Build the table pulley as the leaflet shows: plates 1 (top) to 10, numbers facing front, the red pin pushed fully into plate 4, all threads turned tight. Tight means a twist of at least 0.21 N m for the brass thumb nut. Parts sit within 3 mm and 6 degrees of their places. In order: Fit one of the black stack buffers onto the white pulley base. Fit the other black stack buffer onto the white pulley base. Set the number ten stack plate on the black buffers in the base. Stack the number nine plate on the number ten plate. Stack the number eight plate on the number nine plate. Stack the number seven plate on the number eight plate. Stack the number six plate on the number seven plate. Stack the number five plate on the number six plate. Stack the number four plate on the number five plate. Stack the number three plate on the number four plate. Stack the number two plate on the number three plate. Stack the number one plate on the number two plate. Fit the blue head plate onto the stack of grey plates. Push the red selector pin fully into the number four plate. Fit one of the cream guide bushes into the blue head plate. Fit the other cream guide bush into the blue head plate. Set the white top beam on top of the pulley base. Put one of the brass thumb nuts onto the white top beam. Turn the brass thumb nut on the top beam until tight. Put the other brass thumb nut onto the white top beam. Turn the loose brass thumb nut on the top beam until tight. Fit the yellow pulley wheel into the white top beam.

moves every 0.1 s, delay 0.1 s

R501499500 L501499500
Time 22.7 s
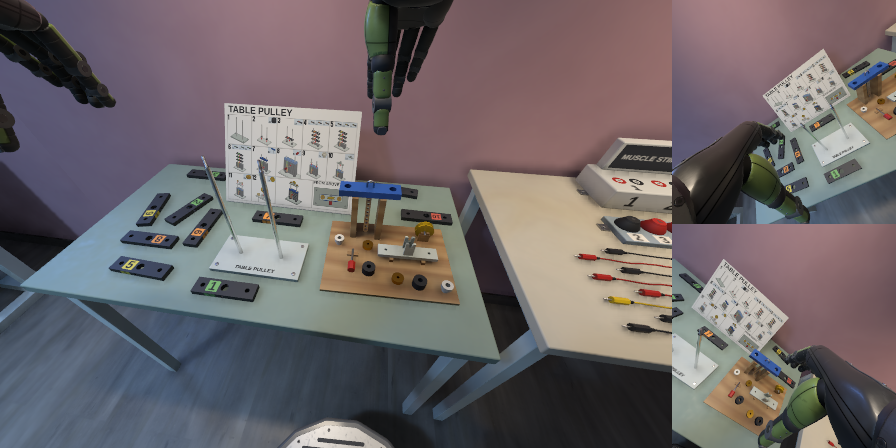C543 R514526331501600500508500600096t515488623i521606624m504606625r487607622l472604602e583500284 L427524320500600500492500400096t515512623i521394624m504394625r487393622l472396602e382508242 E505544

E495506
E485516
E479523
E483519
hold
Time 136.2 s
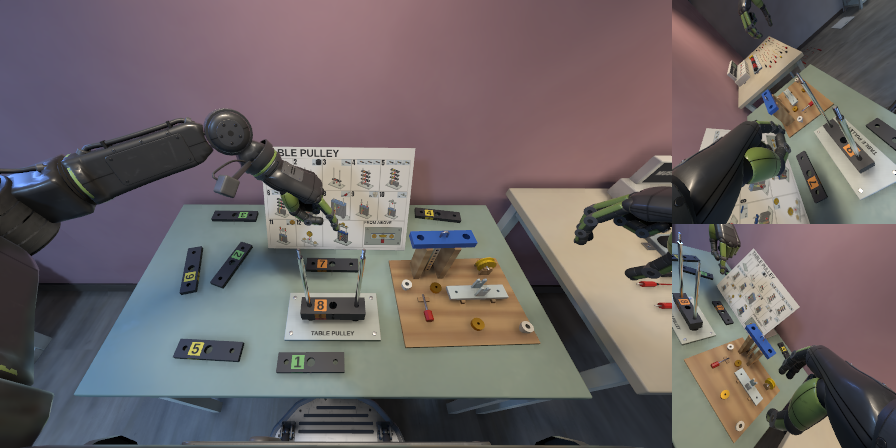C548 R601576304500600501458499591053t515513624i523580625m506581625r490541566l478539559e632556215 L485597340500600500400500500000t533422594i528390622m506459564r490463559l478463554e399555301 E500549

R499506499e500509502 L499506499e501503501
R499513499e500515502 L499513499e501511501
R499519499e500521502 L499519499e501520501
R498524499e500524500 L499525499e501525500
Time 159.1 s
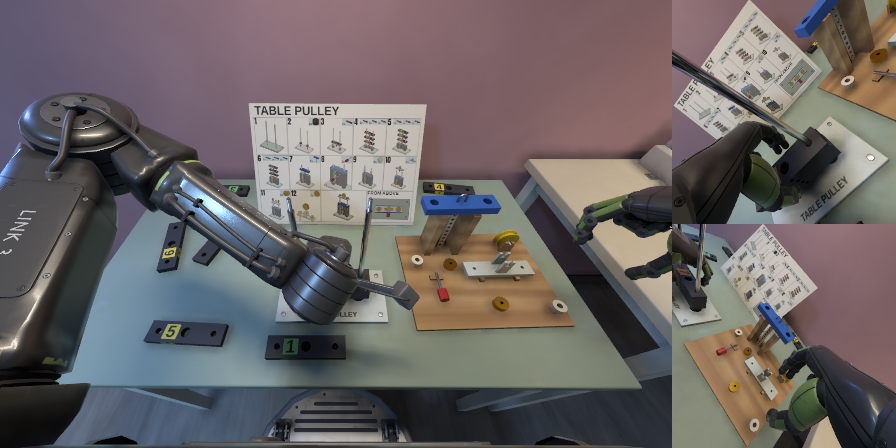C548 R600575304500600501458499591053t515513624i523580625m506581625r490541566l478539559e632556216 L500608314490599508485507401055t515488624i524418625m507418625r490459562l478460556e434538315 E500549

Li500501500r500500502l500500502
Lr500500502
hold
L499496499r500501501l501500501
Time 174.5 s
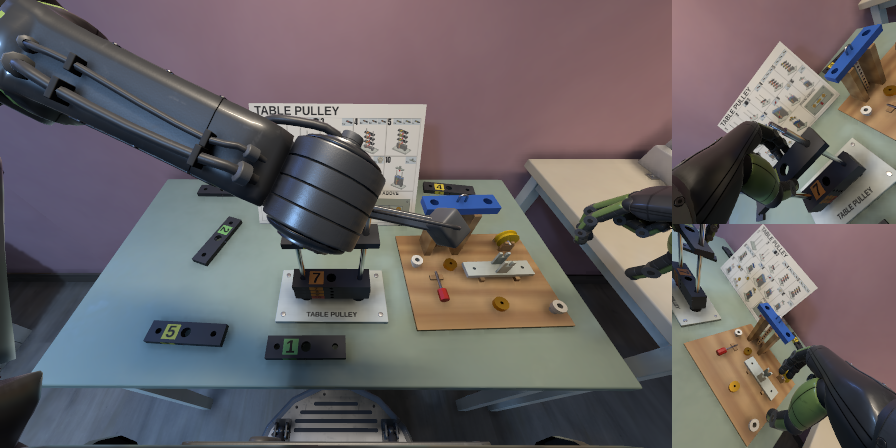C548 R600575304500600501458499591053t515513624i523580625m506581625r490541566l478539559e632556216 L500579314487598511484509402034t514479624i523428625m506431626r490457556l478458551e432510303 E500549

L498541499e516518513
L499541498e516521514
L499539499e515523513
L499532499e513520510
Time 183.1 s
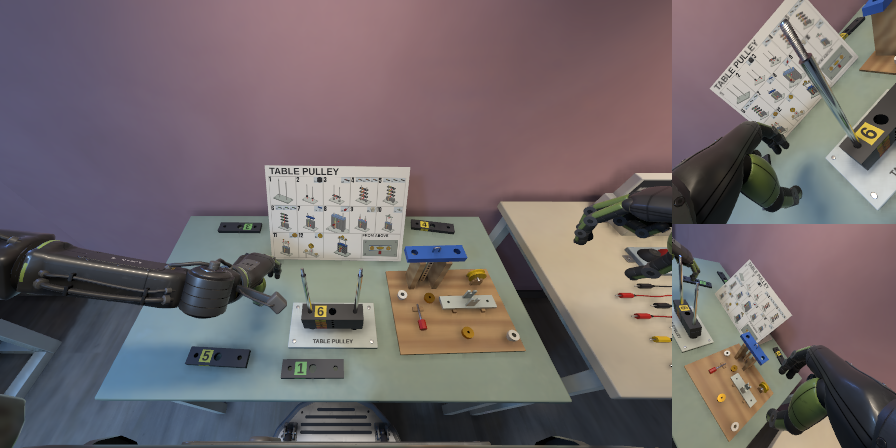C548 R601576303499600500458499591053t515513624i523580625m506581625r490541566l478539559e632557215 L458638321495600505476503403056t515489624i524418626m506418625r490460566l478461560e386556289 E500549

L458528462500502499500e467517439
L459525460499502499500e472506438
L461522459
L464521461499501499500
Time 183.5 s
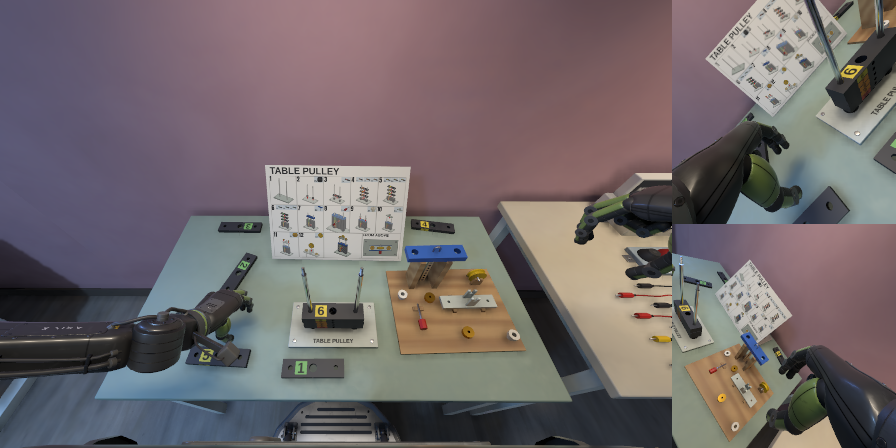C548 R601575304500600501458499591053t515513624i523580625m506581625r490541566l478539559e632557216 L440650305497600504474503404056t515489624i524418626m506418625r490460566l478461560e373564265 E500549

L474523471
L484524482
L492519493
L498513498
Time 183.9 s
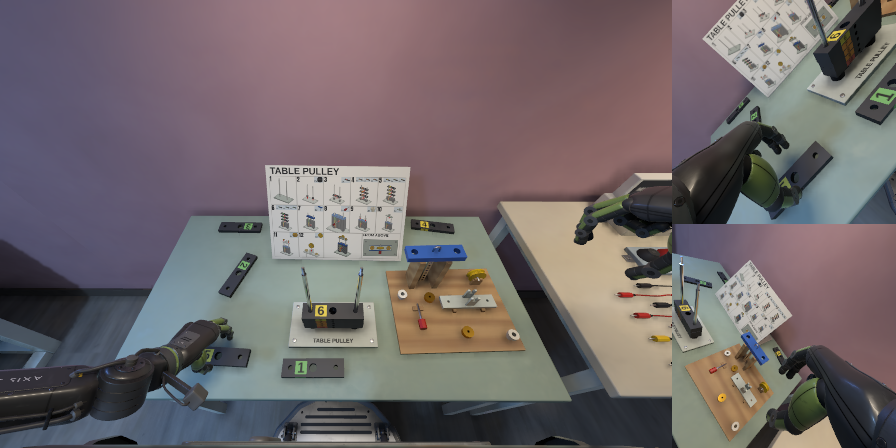C548 R601575304500600501458499591053t515513624i523580625m506581625r490541566l478539559e632557216 L430661294497600503473502404056t515489624i524418626m506418625r490460566l478461560e369563251 E500549

L500506500
hold
hold
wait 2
L501499501
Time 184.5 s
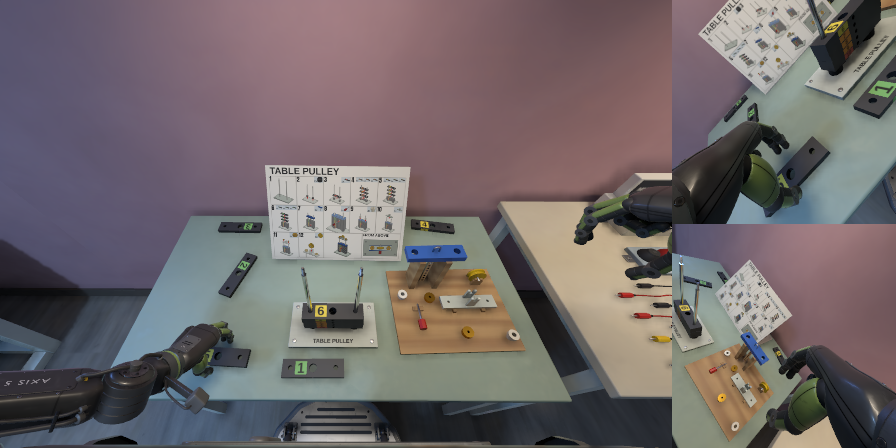C548 R601575304500600501458499591053t515513624i523580625m506581625r490541566l478539559e632557216 L430662294497600503473502404056t515489624i524418626m506418625r490460566l478461560e369564252 E500549

hold
hold
hold
L496503502
L493507503
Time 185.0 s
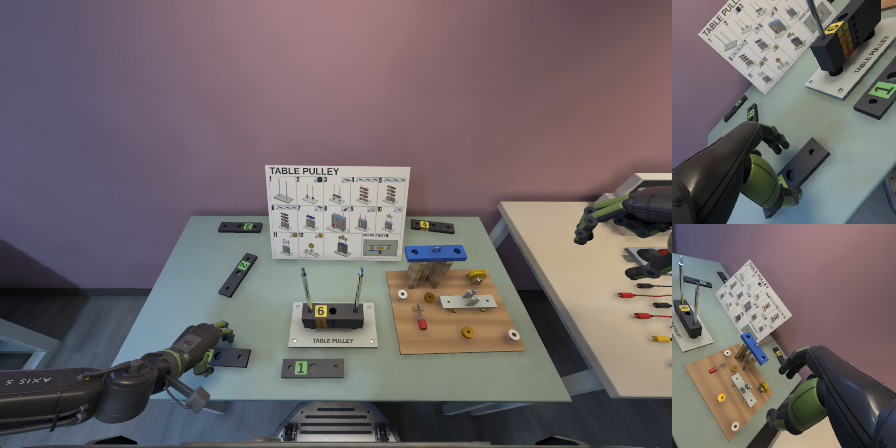C548 R601575304500600501458499591053t515513624i523580625m506581625r490541566l478539559e632557216 L430662294497600503473502404056t515489624i524418626m506418625r490460566l478461560e369564252 E500549

L494513503
L496518502499500500500
L498516501
L499511500
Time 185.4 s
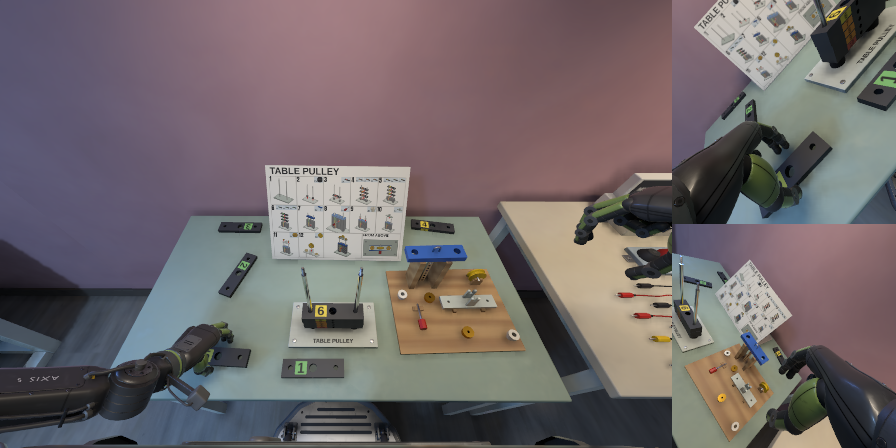C548 R601575304500600501458499591053t515513624i523580625m506581625r490541566l478539559e632557216 L428668295497600503473502404056t515489624i524418626m506418625r490460566l478461560e370567255 E500549

hold
hold
L499501499
Lt500494500i500505500m500505500
hold
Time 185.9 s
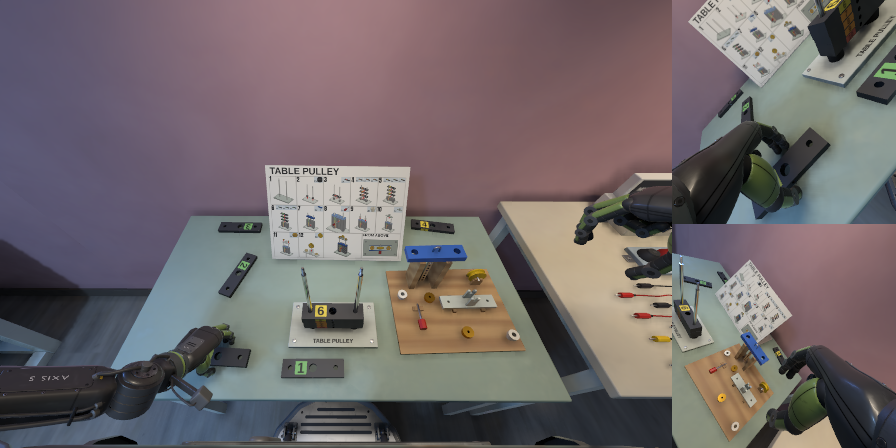C548 R601575304500600501458499591053t515513624i523580625m506581625r490541566l478539559e632557216 L428670295497600503473502404056t515489624i524418626m506418625r490460566l478461560e371568256 E500549

Lm500505500
Lt500495500i500506500m500505500
Lm500505500
Lt500496500i500506500m500505500
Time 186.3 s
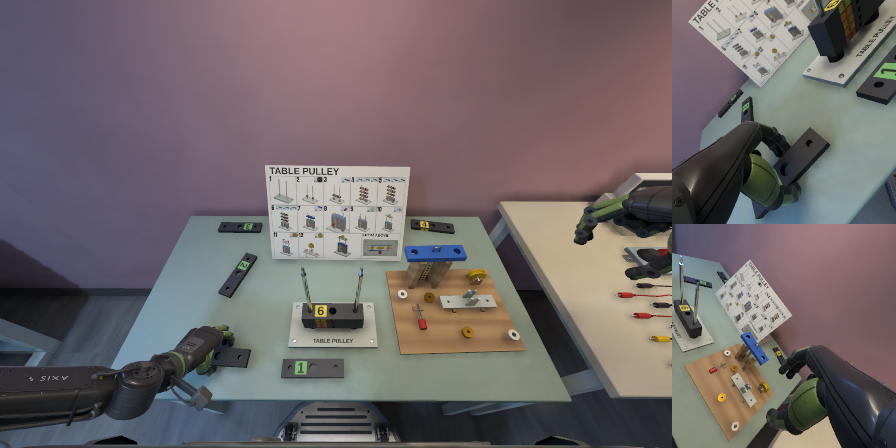C548 R601575304500600501458499591053t515513624i523580625m506581625r490541566l478539559e632557216 L428670295498600503473502404046t515484624i524422626m506425625r490460566l478461560e370568256 E500549

Lt500496500i499506499m500505500
Lt500496500i499506499m500505500
Lt500501500i500503500m500505500
Lt500501500i500501500m500505500
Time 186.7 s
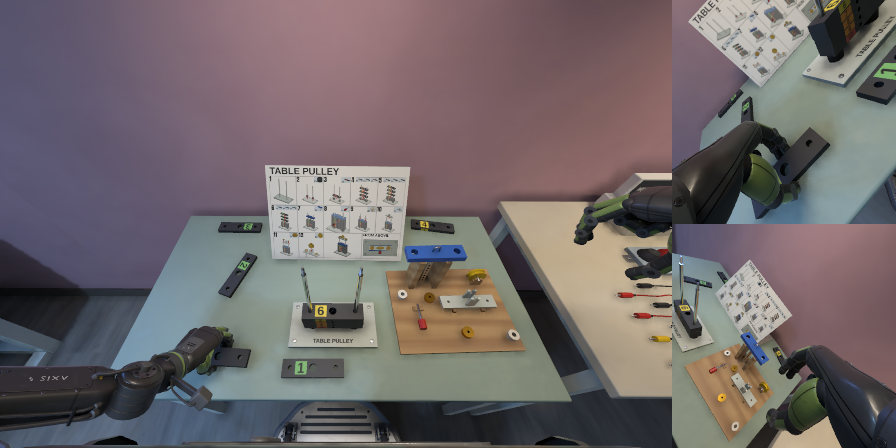C548 R601575304500600501458499591053t515513624i523580625m506581625r490541566l478539559e632557216 L427670295497600502473501404039t515483624i524427625m506431625r490460566l478461560e370568256 E500549

Lt500493499i500503499m500502499
Lt501480496i499507498m500506497r500499498l501499498
Lt502469492i498513497m500510495r500500497
Lt503469492i498513497m499512495l501500497
Lt503470492i499515497m499514495r500500497l501500497
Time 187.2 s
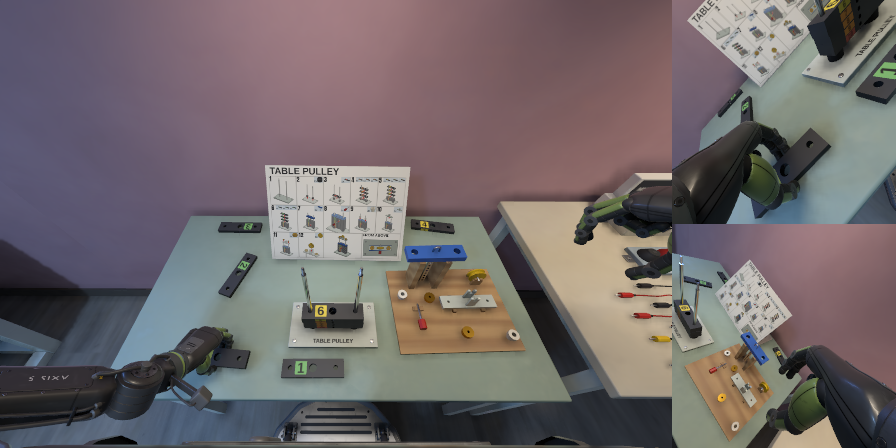C548 R601575304500600501458499591053t515513624i523580625m506581625r490541566l478539559e632557216 L428670295497600502473501404035t515480624i523428625m506432625r490460564l479460558e371568256 E500549

Li499515497r500500497
Ll500500498
Lr500500497l500500498
hold
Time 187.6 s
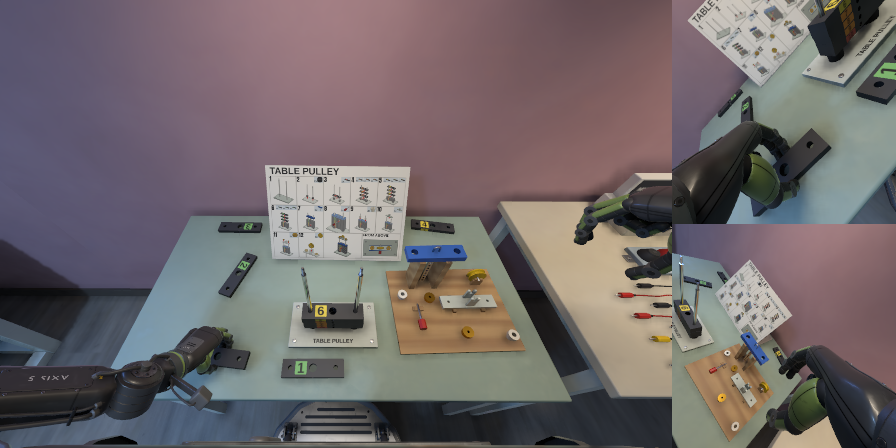C548 R601575304500600501458499591053t515513624i523580625m506581625r490541566l478539559e632557216 L428670295498600502473501404035t515480624i524429625m506433625r490460560l479460555e371568256 E500549

Lr500499497l500499498
hold
hold
Lr500499498l500499498
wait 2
L500497500t502471491r499498499
L500491501
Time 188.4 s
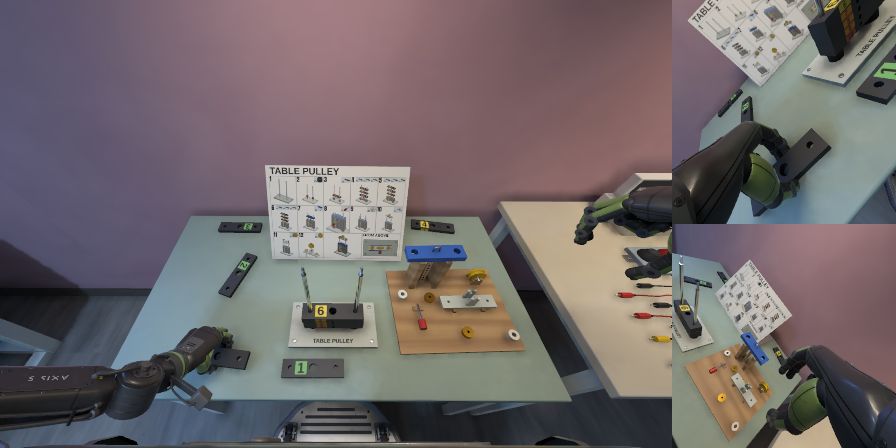C548 R601575304500600501458499591053t515513624i523580625m506581625r490541566l478539559e632557216 L427670295498600502473501404035t515480624i524429625m506432625r490458556l478459551e370568256 E500549

L503479505501501500500
L507468511
L515459520501501500500
L521456529
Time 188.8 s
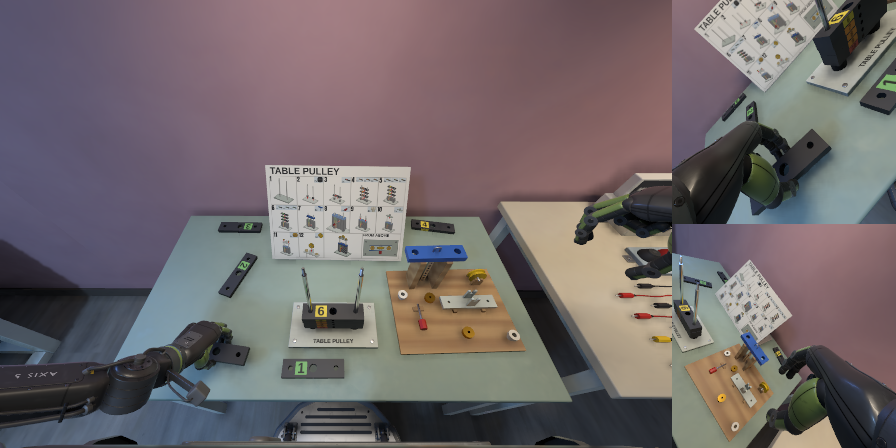C548 R601575304500600501458499591053t515513624i523580625m506581625r490541566l478539559e633557216 L430661298497600503472502404034t514479624i524429625m506432625r490457556l478459551e369563253 E500549

L525455534500502500500
L527455537
L527454537500501500500
L527454536500501500500
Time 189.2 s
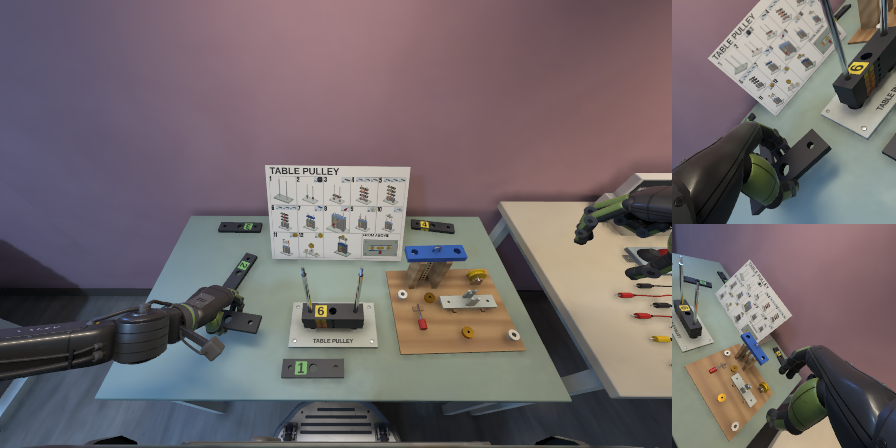C548 R601575304500600501458499591053t515513624i523580625m506581625r490541566l478539559e632557216 L441642313498600503470502405034t514479624i524429625m506432625r490457556l478459551e371561262 E500549

L527453535501501500500e513484536
L527453532
L528452525
R500499499 L530451517
